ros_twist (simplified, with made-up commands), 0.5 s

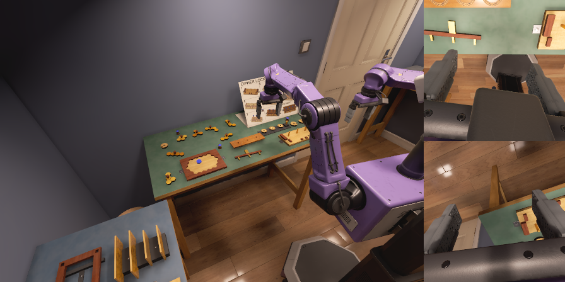R 404 -131 209, 0 0 -100, 0 100 0, 94. L 546 267 218, 0 0 -100, 0 -100 0, 94. Base. Camera -247 684 748, 77 -11 -63, -19 -98 -7

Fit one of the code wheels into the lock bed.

right_twist: {linear: {x: -0.001, y: 0.002, z: 0.000}, angular: {x: 0.00, y: 0.00, z: 0.00}}
right_gripper: {position: 0.094}
left_twist: {linear: {x: -0.001, y: 0.002, z: 0.000}, angular: {x: 0.00, y: 0.00, z: 0.00}}
left_gripper: {position: 0.094}
cmd_vel: {linear: {x: 0.000, y: 0.000}, angular: {z: 0.311}}
